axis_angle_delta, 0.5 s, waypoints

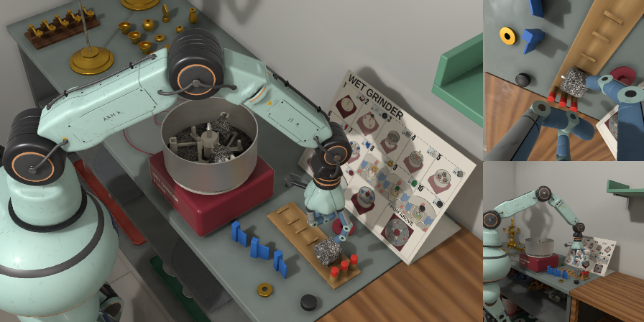R 464 -354 118, -10 -10 -99, 99 -12 -9, 60, tips 0 28 103, 37 21 146, -38 22 146. Base. Camera -258 -1009 1365, 41 55 -73, 80 -60 0

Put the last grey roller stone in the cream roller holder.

position: 0.3 -1.3 -1.9; rotation: -0.12 0.02 0.99 4.0; gripper: 6.0; thumb: 0.0 0.0 0.0; index: 0.0 0.0 0.0; middle: 0.0 0.0 0.0
base: 0.0 0.0 0.0
